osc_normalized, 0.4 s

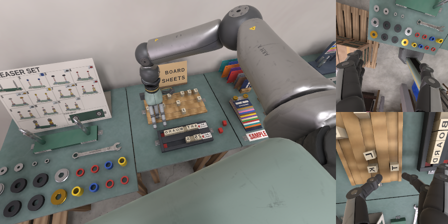R 538 -139 882, -8 0 -100, -99 13 8, 44, tips 0 -32 145, 23 100 132, 0 30 146, -23 102 129. L 347 444 1176, 0 0 -100, 0 -100 0, 126, tips 0 76 145, 23 -74 147, 0 -74 147, -23 -74 147. Base. Head -23 56. Camera 120 -26 1511, 51 -22 -83, -39 -92 0

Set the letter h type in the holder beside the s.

[0.273, 0.132, -0.002, 0.007, 0.009, 0.001, 0.29, 0.000, 0.000, 0.000, 0.000, 0.000, 0.000, 0.000, 0.000, 0.000, 0.000, 0.000, 0.000, 0.002, 0.003, -0.002, 0.000, 0.000, 0.000, -1.00, 0.000, 0.000, 0.000, 0.000, 0.000, 0.000, 0.000, 0.000, 0.000, 0.000, 0.000, 0.000, 0.000, 0.000, 0.000, 0.000, 0.000]
